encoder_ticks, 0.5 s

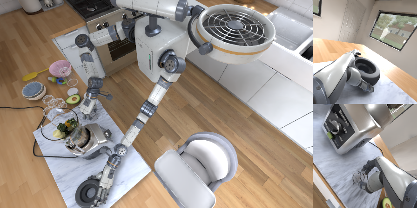R joints 78 29 -98 102 -141 65 -116, 490 -30 981, 6 -12 -99, 94 35 1, 29, tips 15 24 124, 24 69 125, 6 67 125, -10 42 56, -22 42 51. L joints 36 1 23 47 -66 -5 118, 689 312 971, 88 -23 -42, -35 -91 -23, 96, tips 13 2 124, 21 -129 107, 2 -130 114, -17 -122 111, -31 -125 83. Torso joints 681. Camera 478 535 1825, -34 -38 -86, -77 64 1
2940,2373,930,3203,442,2793,729,29,15,24,124,24,69,125,6,67,125,-10,42,56,-22,42,51,2456,2058,2304,2586,1296,1988,3391,96,13,2,124,21,-129,107,2,-130,114,-17,-122,111,-31,-125,83,681

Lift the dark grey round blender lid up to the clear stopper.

2964,2381,942,3223,470,2812,720,14,17,47,117,22,56,122,6,57,122,-10,42,57,-21,41,51,2412,2135,2142,2671,1514,1895,3343,96,9,-19,127,21,-130,108,4,-119,119,-15,-104,118,-31,-125,83,681
